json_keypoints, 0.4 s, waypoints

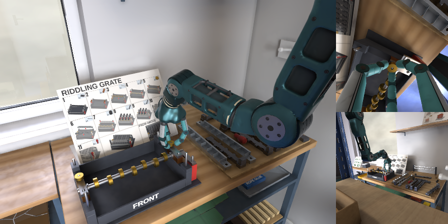R 428 204 110, 0 0 -100, -95 -30 0, 22, tips 0 -19 152, 17 10 152, -17 10 153. Base. Camera -205 324 562, 87 -15 -46, -18 -98 -1
{"arm": {"points": [427.3, 204.0, 230.5, 447.7, 210.1, 110.5, 407.6, 197.5, 110.4], "thumb": [0.0, -18.7, 152.3], "index": [17.3, 10.0, 152.3], "middle": [-16.8, 9.7, 153.3]}, "base": [0.0, 0.0, 0.000]}

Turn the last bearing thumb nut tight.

{"arm": {"points": [427.9, 203.7, 229.2, 439.9, 202.7, 109.1, 414.9, 203.6, 109.2], "thumb": [0.0, -9.5, 148.7], "index": [5.2, 2.9, 146.7], "middle": [-2.6, 1.9, 146.4]}}
